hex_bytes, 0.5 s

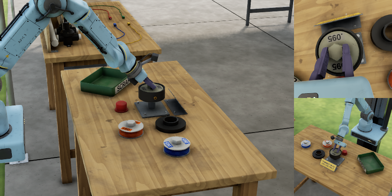R 21 728 1736, 68 71 17, 24 1 -97, 29. Camera 837, 0 41 91, 100 0 0

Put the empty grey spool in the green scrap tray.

95E64E59B8E47F970DFFF
